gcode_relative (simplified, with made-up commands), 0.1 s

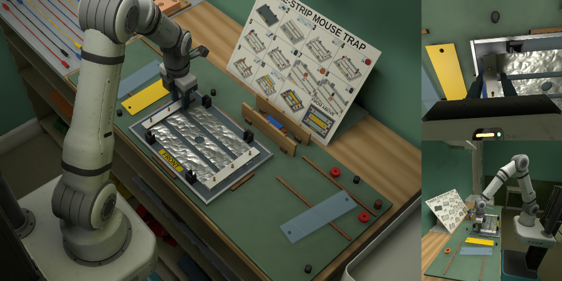R 477 218 53, 0 0 -100, 4 -100 0, 38. Base. Camera -121 -663 1181, 39 49 -78, 77 -63 -1

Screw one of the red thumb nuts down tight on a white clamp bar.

G91 G1 X6.6 Y-15.3 Z10.3 A0.0 B0.0 C0.0 S43.9
